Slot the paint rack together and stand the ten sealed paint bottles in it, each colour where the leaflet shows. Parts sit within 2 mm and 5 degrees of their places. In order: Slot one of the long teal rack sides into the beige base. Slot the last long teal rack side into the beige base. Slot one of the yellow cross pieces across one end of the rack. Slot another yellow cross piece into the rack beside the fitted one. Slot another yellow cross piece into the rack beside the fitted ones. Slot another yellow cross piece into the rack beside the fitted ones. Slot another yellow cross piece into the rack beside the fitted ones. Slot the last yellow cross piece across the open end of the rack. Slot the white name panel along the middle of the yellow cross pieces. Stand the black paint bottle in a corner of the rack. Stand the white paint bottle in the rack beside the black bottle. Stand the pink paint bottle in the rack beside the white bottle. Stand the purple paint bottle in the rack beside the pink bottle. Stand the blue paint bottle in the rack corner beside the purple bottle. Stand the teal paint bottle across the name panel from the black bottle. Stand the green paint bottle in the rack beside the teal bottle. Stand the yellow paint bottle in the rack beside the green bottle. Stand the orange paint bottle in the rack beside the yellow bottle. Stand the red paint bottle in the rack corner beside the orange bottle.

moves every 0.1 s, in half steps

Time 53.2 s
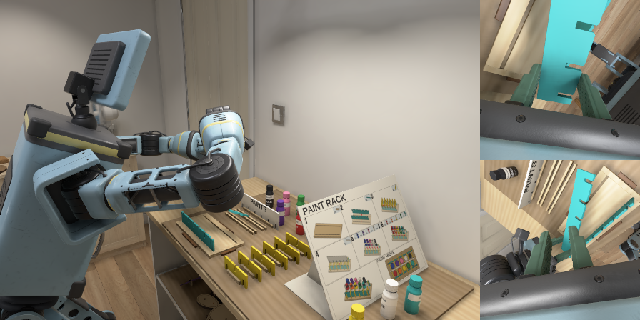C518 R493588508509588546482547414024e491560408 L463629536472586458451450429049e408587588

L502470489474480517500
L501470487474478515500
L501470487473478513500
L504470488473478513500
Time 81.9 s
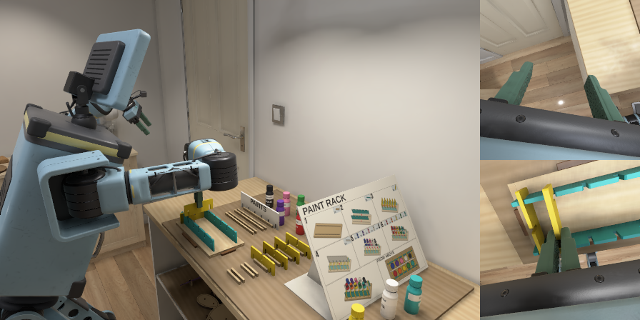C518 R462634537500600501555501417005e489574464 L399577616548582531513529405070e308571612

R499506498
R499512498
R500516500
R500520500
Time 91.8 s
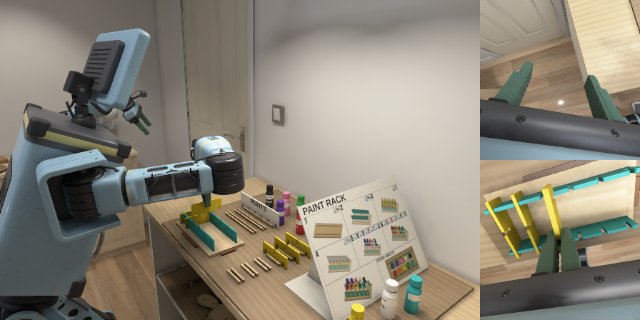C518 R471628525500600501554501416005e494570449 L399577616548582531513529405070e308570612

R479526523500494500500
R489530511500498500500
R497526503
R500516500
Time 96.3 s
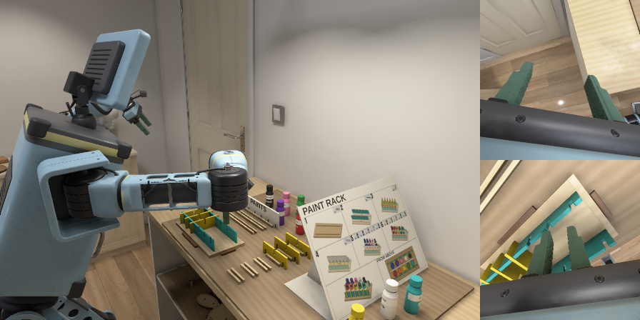C518 R491637510501600501503501400020e496574433 L399576616548582531513529405070e308571612

R545504467500536500500
R543508466498536501500
R543506466500536500500
R543504468500536500500
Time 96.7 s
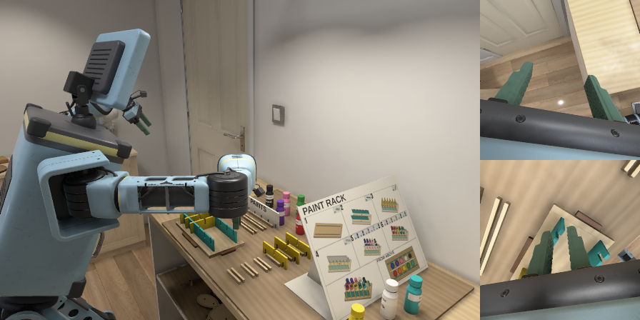C518 R500638503500600501479501402020e496574426 L399577616548582531513529405070e308570612

R543504468499536498500
R543504466499536498500
R543506466500536500500
R545506467500536500500
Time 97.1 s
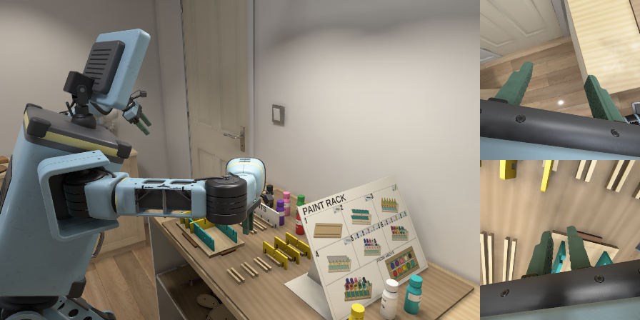C518 R509639496501600501454501411020e495575420 L399577616548582531513529405070e308570612

R545506467500536500500
R543506466500536500500
R543504466500536500500
R543504468500536500500e498496484
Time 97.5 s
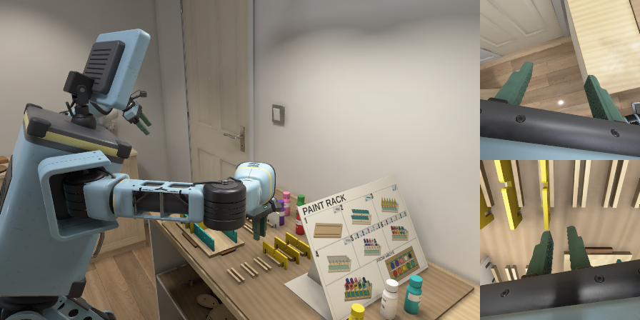C518 R519640488500600501429501429020e494576415 L399577616548582531513529405070e308570612

R543504468500534500500e497494488
R543504466498528501500
R540504469500520500500
R531508475500512500500
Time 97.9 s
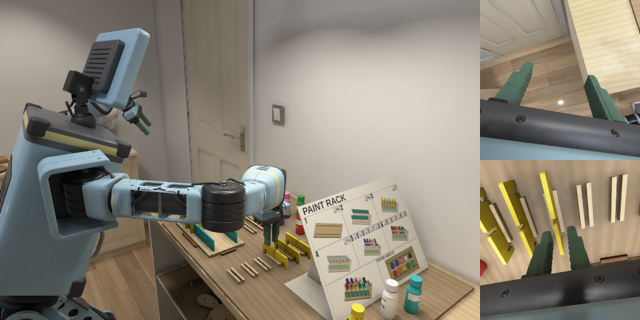C518 R528641481499600501417500444020e494576413 L399577616548582531513529405070e308570612

R522502485
R510500492499502498500
R503500497
hold
hold
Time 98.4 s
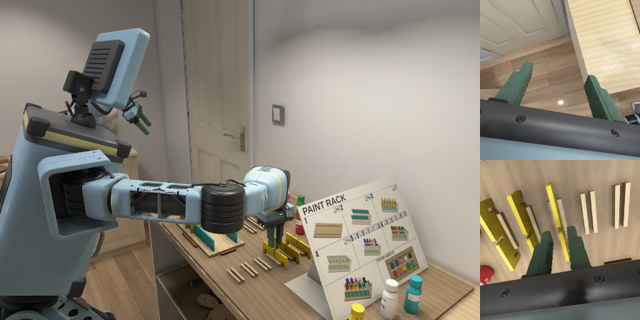C518 R530641480500600500416500445020e494576412 L399577616548582531513529405070e308570612

R501512502
R501524502
R501532502
R498534501
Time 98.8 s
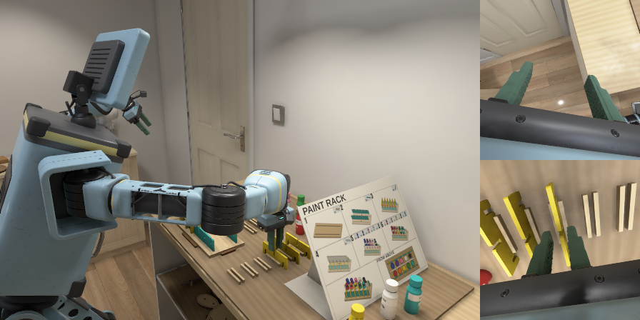C518 R530644480500600500416501445020e494578413 L399577616548582531513529405070e308570612

R498530501
R500520500
R500510500
hold
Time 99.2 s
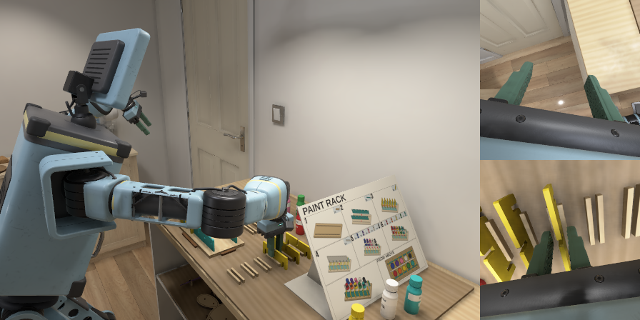C518 R530650480500600500416500445020e494580413 L399577616548582531513529405070e308570612

R500500500
R500500500502500499480
hold
hold
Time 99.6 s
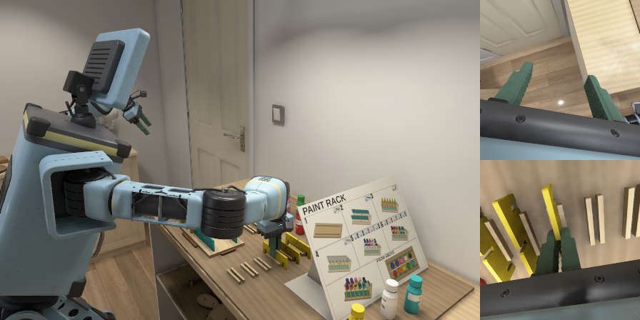C518 R530650480501600501416501445006e494580413 L399577616548582531513529405070e308570612

hold
R500496500
R500484500
R501468502
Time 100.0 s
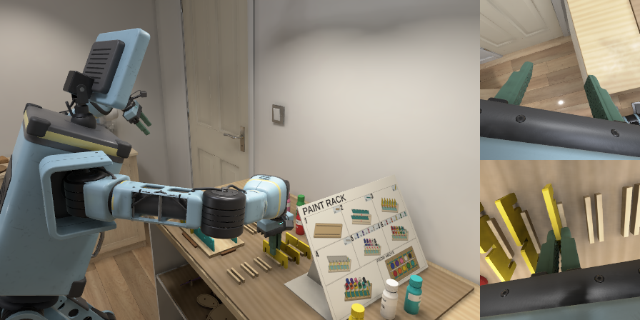C518 R530648480501600501416501445005e494579412 L399577616548582531513529405070e308570612

R500456500
R494452500498498501500
R477456502498494501500
R464464506500490500500
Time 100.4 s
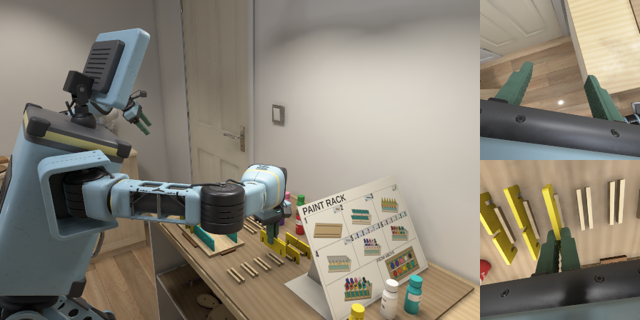C518 R527638480501600501418501443005e493576411 L399577616548582531513529405070e308570612

R454474509500482500500
R452480510501474502500
R451486511501468502500e499490492
R449488513501464502500e500488500
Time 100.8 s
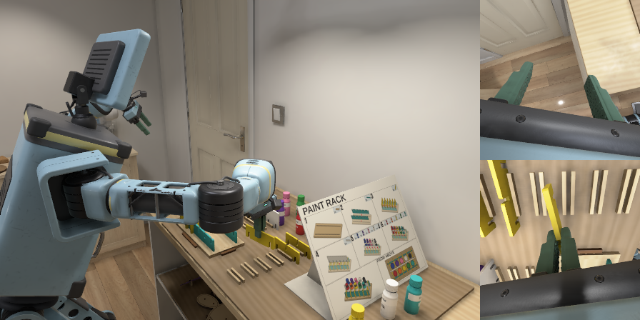C518 R517635483500600501432501427005e493574409 L399577616548582531512529405070e308571612

R451490517498462501500
R453488518500462500500
R452496519500462500500
R455492522500460500500
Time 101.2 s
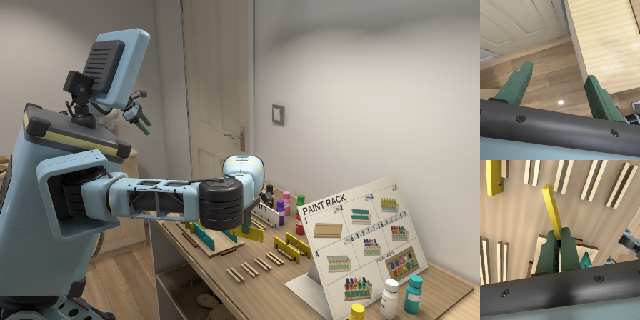C518 R506633487501600501455501411005e493572410 L399577616548582531513529405070e308570612

R456492524501460502500
R456492526501462502500
R458492525500464500500
R459492527500462500500
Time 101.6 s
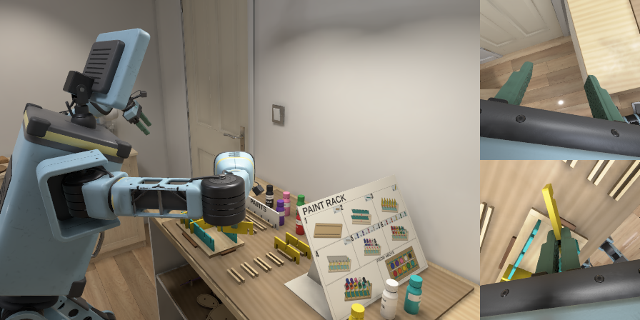C518 R497631492500600501482501402005e494572414 L399577616548582531513529405070e308570612

R460492531500462500500e505488530
R461492532500462500500
R462492534500462500500
R464490535500462500500
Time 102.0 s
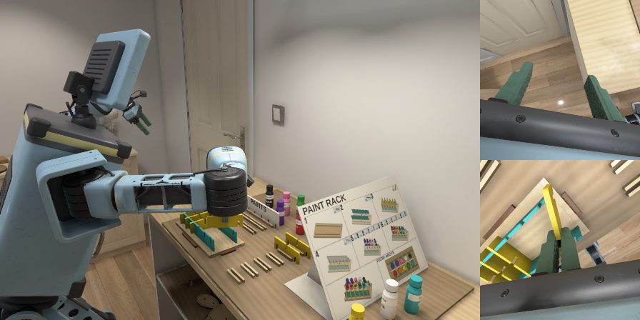C518 R490629498500600501507501400005e495570421 L399577616548582531513529405070e308571612

R465492537500462500500
R466494539501462502500
R467496541501462502500
R467496543500462500500
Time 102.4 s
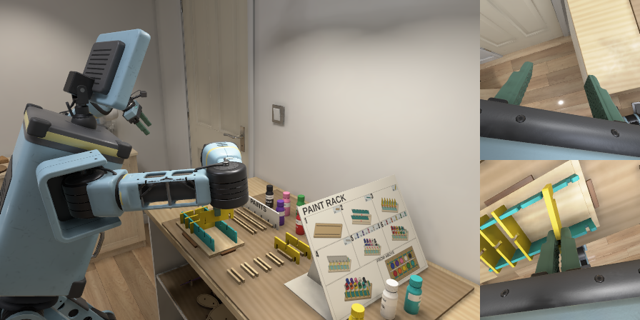C518 R481628508500600501539501408005e496570430 L399577616548582531513529405070e308571612

R469498542500466500500
R472504543500472500500
R477514539500482500500
R484524530500492500500
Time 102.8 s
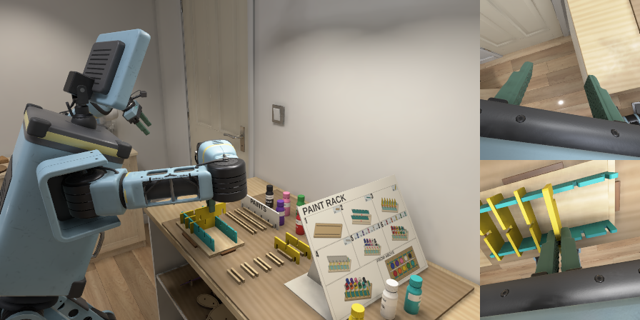C518 R476629516500600500554500416005e495571440 L399577616548582531513529405070e308571612

R491528516e498508518
R498528505e499506509
R500518500502500499500
hold
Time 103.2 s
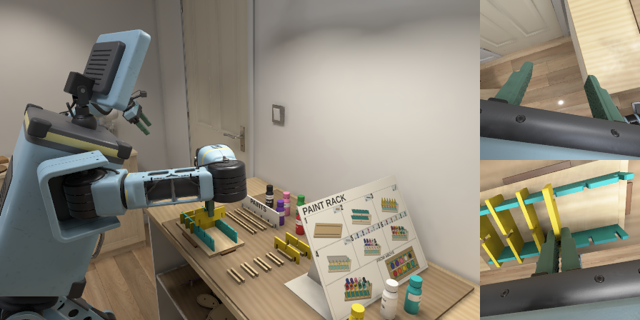C518 R475634518500600501555501417005e495573443 L399577616548582531513529405070e308571612

hold
hold
R499504498
R497508499
R497512499
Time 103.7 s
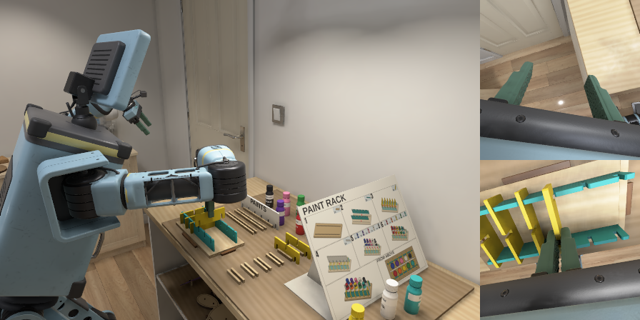C518 R475635518500600501555501416005e495573443 L399577616548582531513529405070e308571612

R498514501
R500520500
R500524500
R500528500
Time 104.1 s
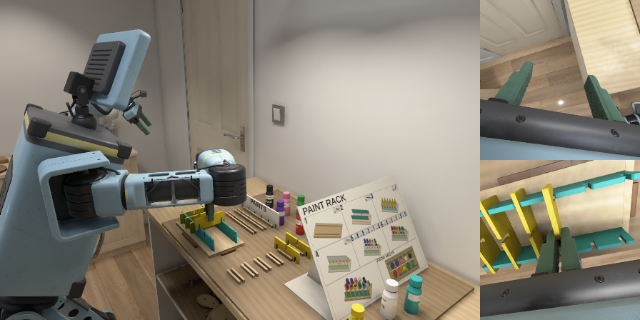C518 R475639518500600501555501416005e495575443 L399577616548582531513529405070e308571612

R500530500
R500530500
R500528500
R500522500
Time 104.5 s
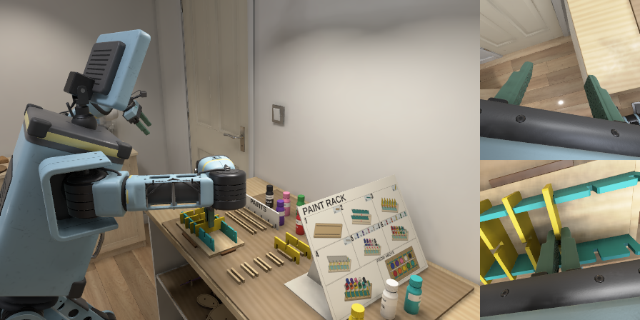C518 R475646518500600501555501416005e495579443 L399577616548582531513529405070e308571612

R500516500
hold
hold
hold
R500502500500500500515
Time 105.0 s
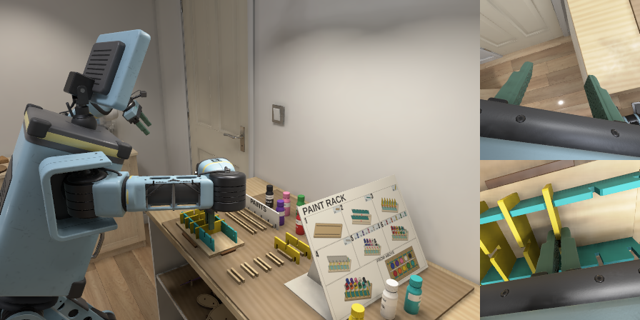C518 R475647518500600501555501416005e495580444 L399577616548582531513529405070e308571612

hold
R500502500
hold
R500492500
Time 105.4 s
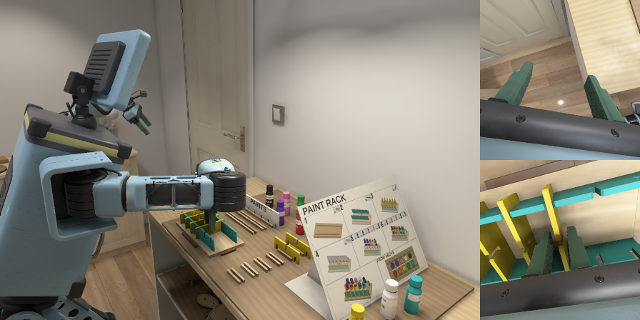C518 R475648518500600501555501416020e495580444 L399577616548582531513529405070e308571612

R500476500
R502462499
R502454499
R511456496500502500500
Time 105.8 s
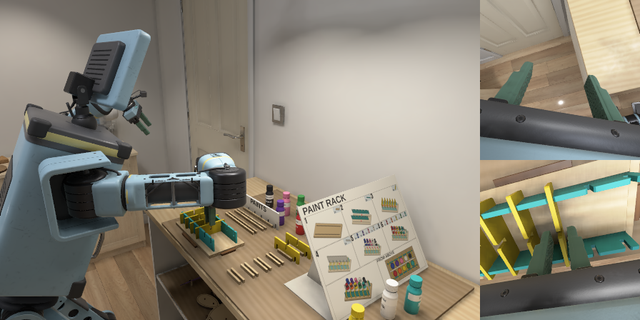C518 R475642518500600501555501416020e495577443 L399577616548582531513529405070e308571612

R527466487500506500500
R538480481498514501500
R546490480498524501500
R546496480500530500500
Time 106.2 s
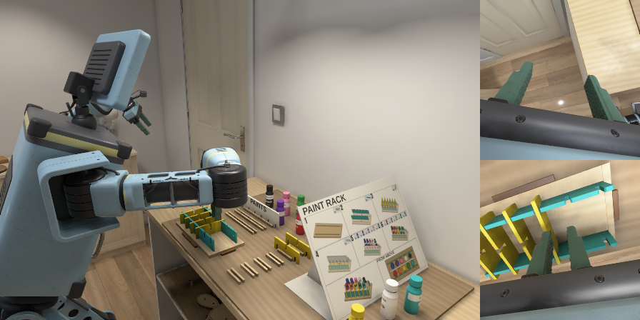C518 R482635514500600501546501411020e496574438 L399577616548582531513529405070e308571612

R547500477500536500500e502494471
R549504477500538500500
R551504476500538500500
R549506477500538500500
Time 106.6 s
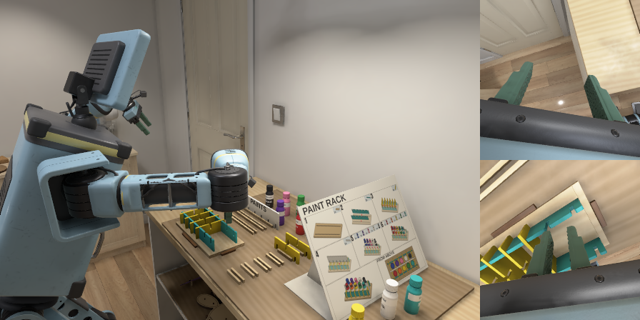C518 R493636509500600501520501402020e496574432 L399577616548582531513529405070e308571612

R549506477499538498500
R549506477499538498500
R549506477500538500500
R550504478500538500500
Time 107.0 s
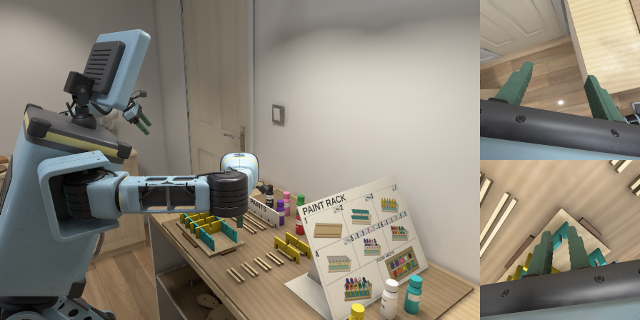C518 R503637504500600501492501400020e496575427 L399577616548582531513529405070e308571612

R550504478500538500500
R549506477500538500500
R549506477500538500500
R549506477498538501500
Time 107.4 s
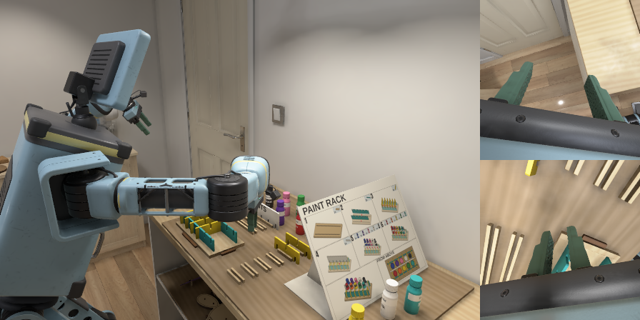C518 R514638499500600501464501407020e496576424 L399577616548582531513529405070e308571612

R549506477498538501500e499496492
R547506477499538498500
R550504478499540498500
R550504478500538500500
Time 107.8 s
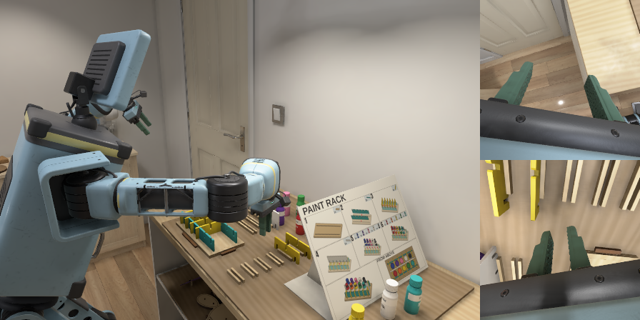C518 R523639495500600500441500419020e496576423 L399577616548582531513529405070e308571612

R549506477500536500500
R549506477500536500500
R547506477499530498500
R544504481499522498500
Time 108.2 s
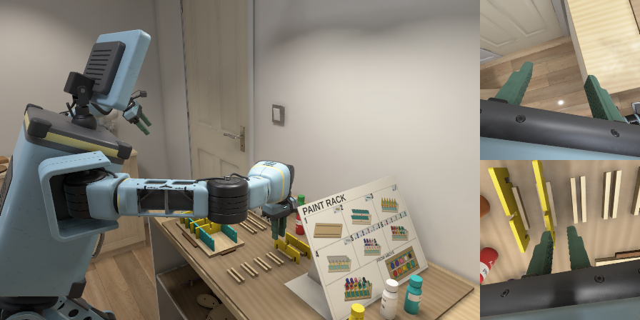C518 R535640489499600500420500440020e496577423 L399577616548582531513529405070e308571612

R537504484500514500500
R524502491
hold
R502500499
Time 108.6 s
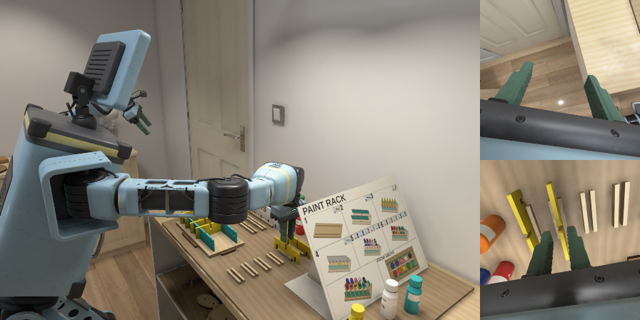C518 R541641487499600500417499445020e496577425 L399577616548582531513529405070e308571612

hold
hold
R500512500501500497500
R500524500
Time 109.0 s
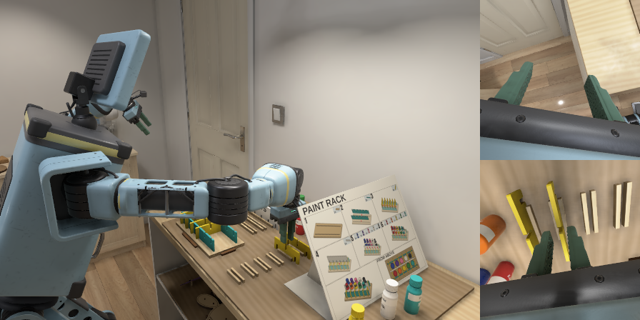C518 R541643487500600501417501445020e496578424 L399577616548582531513529405070e308571612

R499534498501500497500
R500536500
R500530500
R500520500
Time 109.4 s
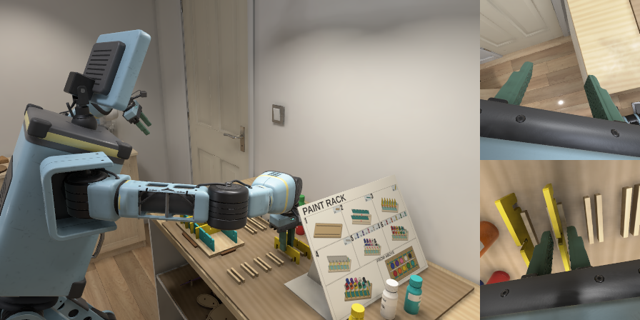C518 R541649487501600501417501445020e495581424 L399577616548582531513529405070e308571612

R502510499
hold
hold
R498500501500500500480
hold
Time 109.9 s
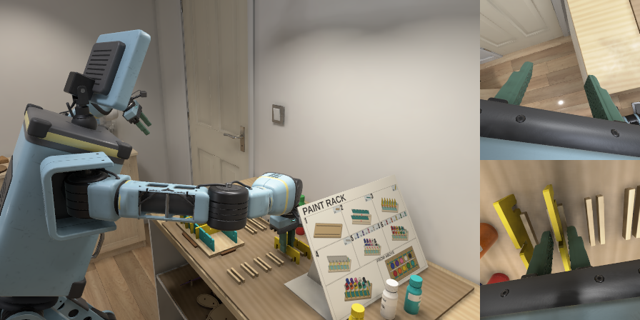C518 R541650487501600501417502445020e495582424 L399577616548582531513529405070e308571612

hold
hold
R500496500
R500484500
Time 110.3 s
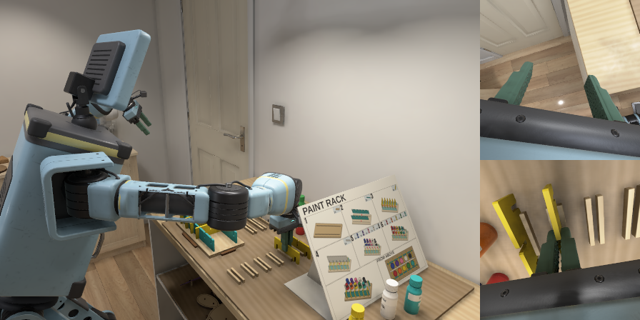C518 R541650487501600501417502445005e495581424 L399577616548582531513529405070e308571612

R500468500
R500456500
R496450501
R483452507500496500500
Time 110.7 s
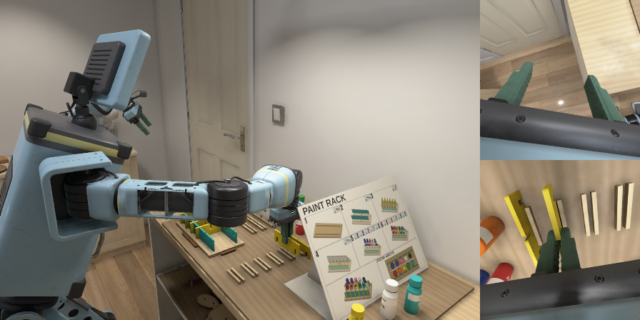C518 R540641487501600501417502445005e496578423 L399577616548582531513529405070e308571612

R470460512500490500500e498474490
R462470513498482501500
R459476516498474501500
R456486515500466500500
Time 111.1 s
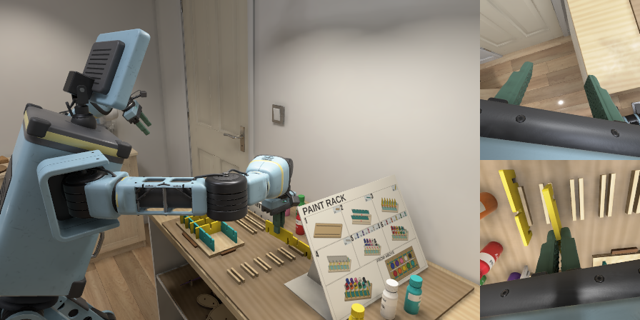C518 R533634489501600501424501435005e495574421 L399577616548582531513529405070e308570612

R457486517501462502500
R456488515501462502500
R455490518500462500500
R455492516500462500500
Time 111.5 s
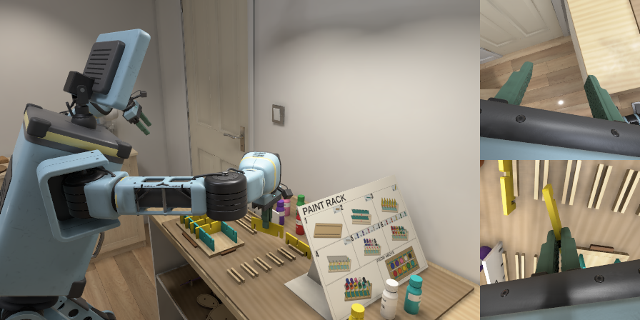C518 R523632493501600501446502416005e495573420 L399577616548582531513529405070e308570612

R455492516500462500500
R456492515501462502500
R457494517499462503500
R455494518498462501500
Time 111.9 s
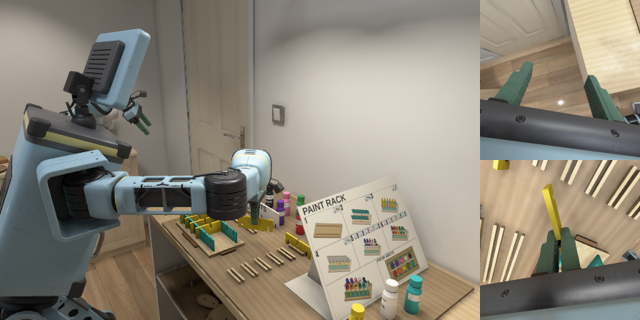C518 R514630496501600501472501404005e495572420 L399577616548582531513529405070e308570612

R455492518500462500500
R455492516500462500500e500490506
R456494515501462502500
R457494517501462502500
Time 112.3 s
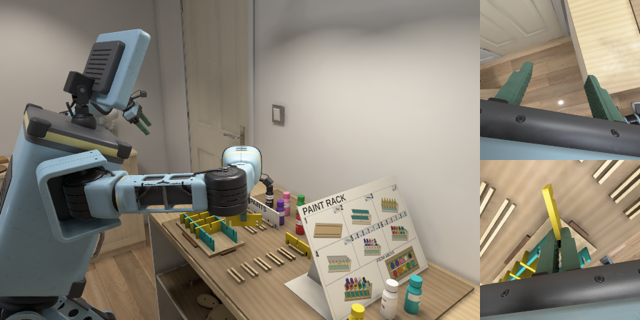C518 R504629500501600501500501400005e495571422 L399577616548582531513529405070e308571612

R455494518500462500500
R455494516500462500500
R456494515500462500500
R456496515500462500500
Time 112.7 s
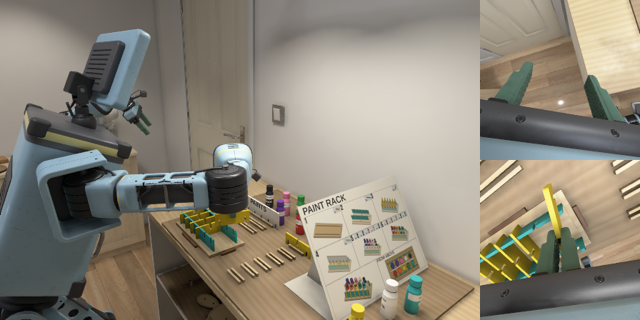C518 R494628503500600501529501404005e496571425 L399577616548582531513529405070e308571612

R456498515500464500500
R456502515501468502500
R461506515501472502500
R465514514500482500500e501502519
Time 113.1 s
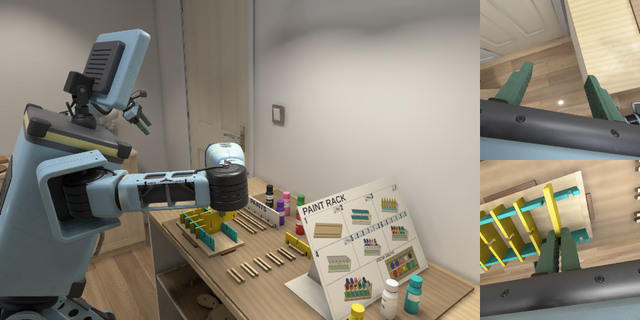C518 R485628507500600502551502414005e496571429 L399577616548582531513529405070e308571612

R470522512500490500500e500502517
R483528505
R494528502
R500520500
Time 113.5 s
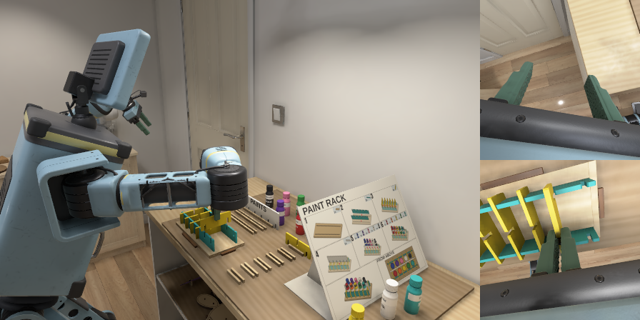C518 R481633508500600502555502417005e496573432 L399577616548582531513529405070e308571612

R500506500
hold
hold
R502504499
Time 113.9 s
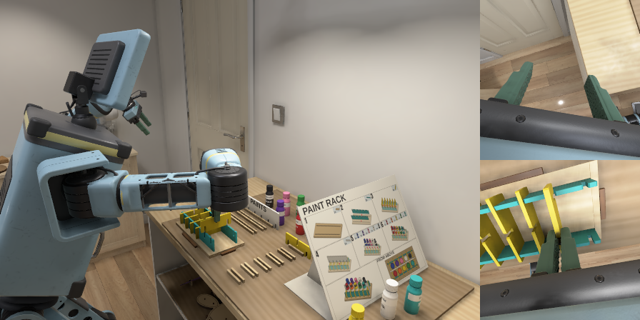C518 R481634508500600502555502416005e496573432 L399577616548582531513529405070e308571612

R503508501
R503512501
R500514500
R500520500
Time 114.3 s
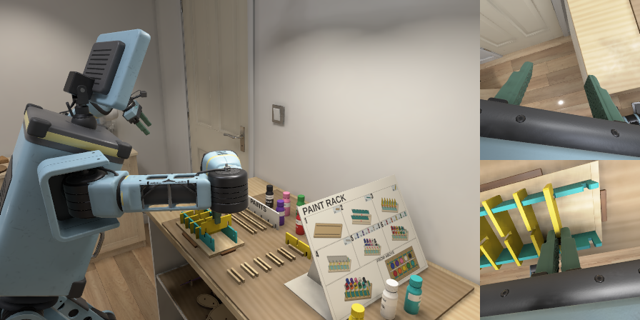C518 R481637508500600502555502416005e496574432 L399577616548582531513529405070e308571612

R500524500
R500528500
R500532500
R500530500
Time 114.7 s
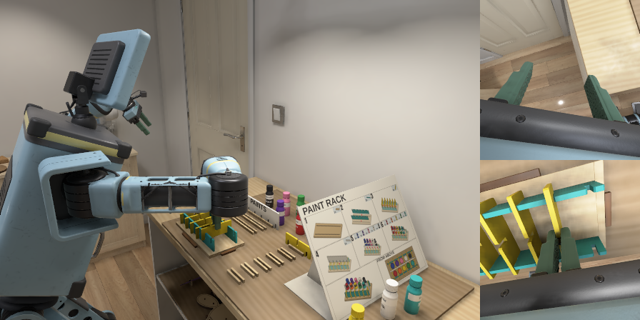C518 R481642508500600502555502416005e496578432 L399577616548582531513529405070e308571612

R500526500
R500520500
R500514500
R500514500
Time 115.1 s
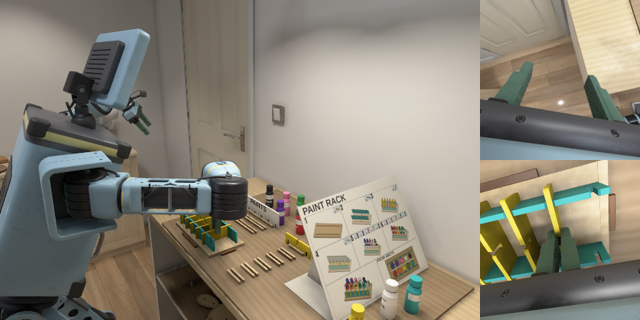C518 R482646508500600502555502416005e496579432 L399576616548582531513529405070e308571612

hold
hold
R503500501
hold
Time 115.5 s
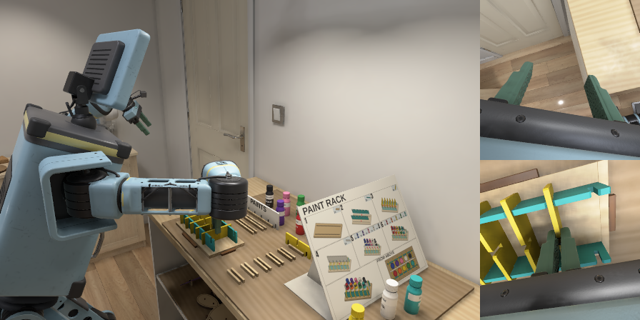C518 R482646509500600502555501416005e496579433 L399577616548582531513529405070e308571612

hold
hold
R500500500
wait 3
R500500500500500500515
